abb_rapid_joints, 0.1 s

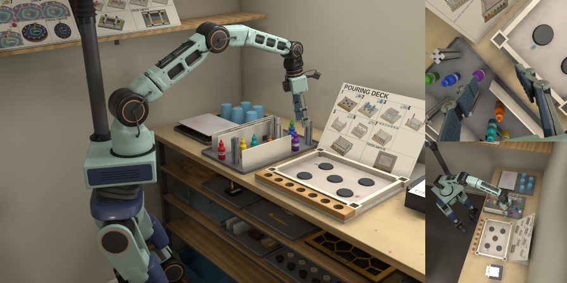R joints -20 54 5 56 -9 61 26, 679 254 1025, 18 1 -98, 0 -100 -1, 70. Torso joints 428. Base. Camera 133 -1467 1647, 10 92 -37, 99 -12 -4
MoveAbsJ [-20.5,54.0,4.9,56.0,-8.6,60.8,26.5], vmax, fine, tool0;
g_MoveTo 69.6;
Set_torso [428.1];
Set_base [0.0,0.0,0.0];

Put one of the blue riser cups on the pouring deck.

MoveAbsJ [-20.6,54.0,4.9,56.0,-8.7,60.9,26.6], vmax, fine, tool0;
Set_base [14.0,4.0,3.6];
